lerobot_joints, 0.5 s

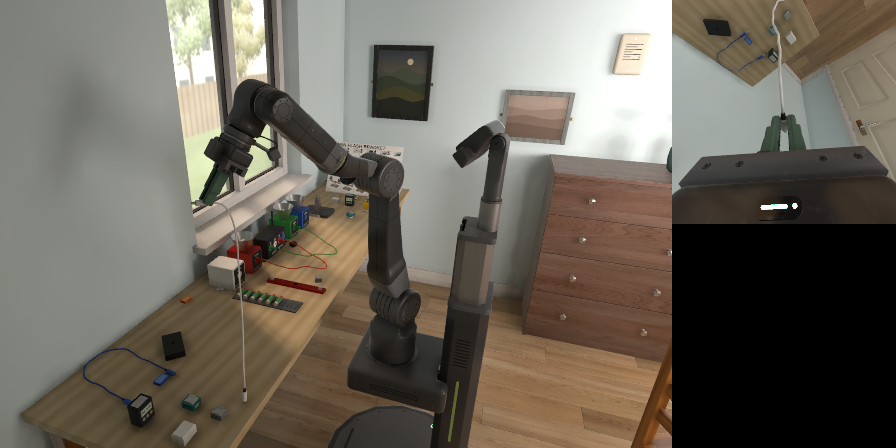R joints -62 20 29 -5 98 5, 377 426 552, 33 44 -84, -82 58 -2, 10. Torso joints 335. Base. Camera -171 1144 870, 32 -86 -40, -94 -35 1
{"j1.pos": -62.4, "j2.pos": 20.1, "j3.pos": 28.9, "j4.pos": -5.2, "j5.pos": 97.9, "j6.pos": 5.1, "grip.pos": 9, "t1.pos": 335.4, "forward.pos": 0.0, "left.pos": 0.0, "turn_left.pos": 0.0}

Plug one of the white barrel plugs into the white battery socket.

{"j1.pos": -63.3, "j2.pos": 17.6, "j3.pos": 27.0, "j4.pos": -7.3, "j5.pos": 89.0, "j6.pos": 5.2, "grip.pos": 0, "t1.pos": 335.4, "forward.pos": 0.0, "left.pos": 0.0, "turn_left.pos": 0.0}
